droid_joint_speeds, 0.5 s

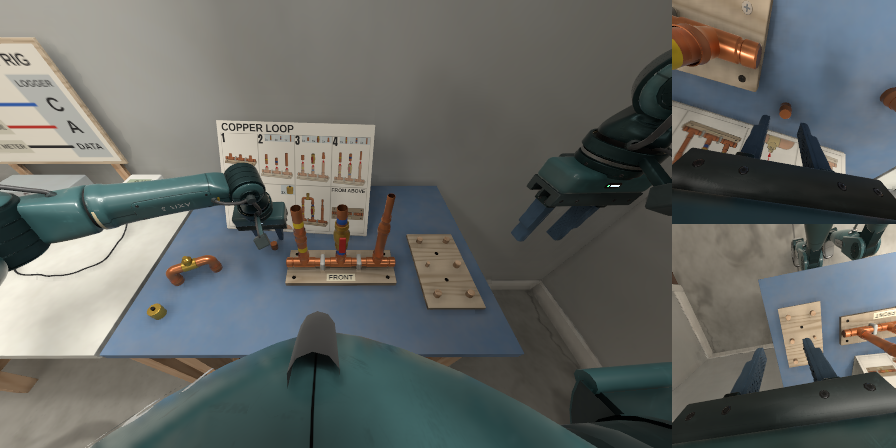R joints 103 83 -84 124 -76 104 -136, 327 -348 235, -1 2 -100, 2 100 2, 52. L joints 81 36 -95 98 -112 75 -114, 510 139 54, 25 0 -97, 0 100 0, 40. Torso joints 373. Base. Head -4 46. Camera 109 -6 502, 69 -5 -72, -7 -100 0

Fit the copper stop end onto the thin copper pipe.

[0.00, 0.00, 0.00, 0.00, 0.00, 0.00, 0.00, 0.53, -0.10, -0.03, -0.05, -0.07, -0.09, -0.10, 0.01, 0.74, 0.000, 0.000, 0.000, 0.000, 0.00, 0.00]
